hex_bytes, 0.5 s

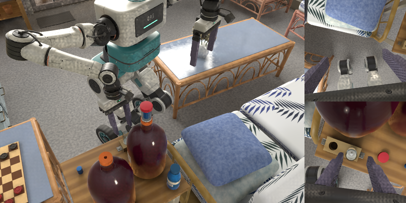R -117 792 624, 11 99 -13, -74 0 -67, 56. L 211 589 844, 0 100 0, -62 0 -78, 128. Base. Camera 1539, 0 72 70, 100 -1 0

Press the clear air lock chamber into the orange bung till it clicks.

7FC7A18C68017F47D68F7800800800800800800000800800800
